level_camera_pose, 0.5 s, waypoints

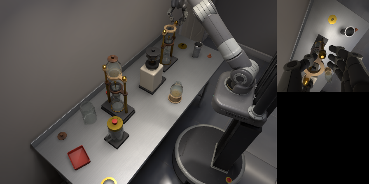R 289 907 1451, 0 100 0, 97 0 -23, 34, tips 0 -30 176, 30 27 178, 0 28 178, -30 27 178. Base. Camera 2064, 1 77 64, 100 -1 0
R572727613500600500597500477034t500500500i500500500m500500500r500500500 B500500500

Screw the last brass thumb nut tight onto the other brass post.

R572727613500600500570500572034
